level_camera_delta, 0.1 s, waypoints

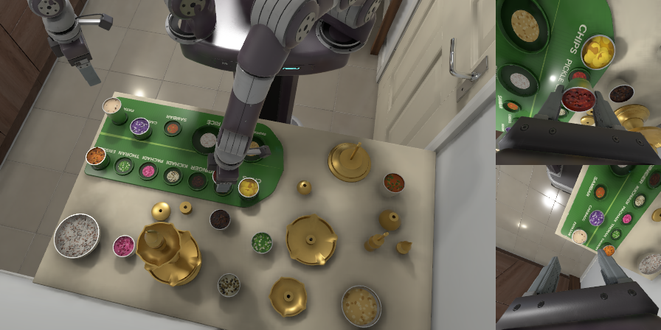R -402 759 593, -1 100 0, 43 1 -90, 70. L -79 926 367, -19 98 -1, 4 0 -100, 54. Base. Camera 1007, -1 92 40, 100 1 0

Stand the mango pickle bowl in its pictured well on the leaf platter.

R500500499500501500500 L497504500500499501490 B500500500
